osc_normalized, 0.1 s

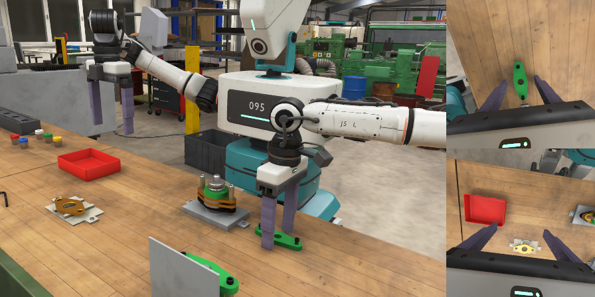R 400 -291 177, 0 0 -100, 1 100 0, 128. L 348 197 15, 0 0 -100, 100 0 0, 75. Base. Camera 934 496 418, -75 -58 -32, -62 79 2

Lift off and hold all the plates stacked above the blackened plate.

[0.000, 0.000, 0.000, 0.000, 0.000, 0.000, -1.00, -0.003, -0.018, 0.061, 0.000, 0.000, 0.000, -0.18, 0.000, 0.000, 0.000]
